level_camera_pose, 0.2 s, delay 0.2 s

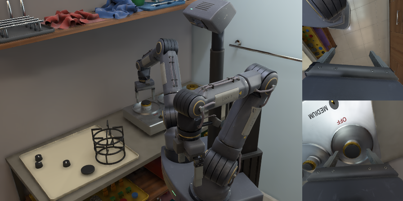R -76 838 1741, 0 100 0, -94 0 -33, 87. L 84 613 771, 0 100 0, 30 0 -95, 110. Base. Camera 1781, -2 44 90, 100 5 0
R481709685500600500406500467087 L521653443500600500530500405110 B500500500

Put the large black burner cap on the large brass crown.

R473704670499600502407500463087
